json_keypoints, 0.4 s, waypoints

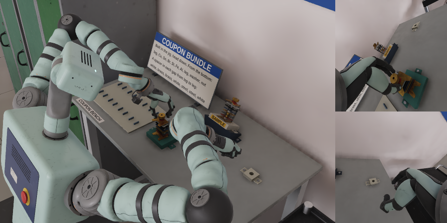R 489 -265 156, 29 24 -93, 65 -76 0, 21, tips 14 16 91, 14 63 92, 5 37 62. L 498 46 104, 0 0 -100, -92 40 0, 31, tips 13 -17 104, 20 -61 105, 5 -61 105. Base. Camera -126 -812 937, 48 63 -61, 80 -60 0
{"right": {"points": [454.5, -294.4, 267.1, 475.7, -249.6, 155.9, 502.4, -281.0, 156.0], "thumb": [14.0, 16.0, 90.7], "index": [13.5, 62.8, 91.5], "middle": [5.3, 36.8, 62.2]}, "left": {"points": [498.1, 46.1, 223.8, 474.3, 56.1, 103.9, 521.0, 35.9, 103.8], "thumb": [12.6, -17.3, 104.4], "index": [19.6, -60.8, 105.0], "middle": [5.1, -60.9, 105.4]}, "base": [0.0, 0.0, 0.000]}

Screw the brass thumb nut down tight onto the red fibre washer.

{"right": {"points": [454.4, -295.6, 266.8, 475.6, -250.5, 155.7, 502.4, -282.1, 155.7], "thumb": [13.9, 16.0, 90.7], "index": [13.9, 62.2, 91.2], "middle": [5.3, 36.8, 62.3]}, "left": {"points": [497.9, 44.7, 224.0, 475.0, 33.7, 104.0, 521.0, 55.6, 104.0], "thumb": [12.4, -17.4, 104.4], "index": [19.6, -60.2, 105.0], "middle": [5.1, -61.0, 105.4]}, "base": [0.0, 0.2, 0.000]}
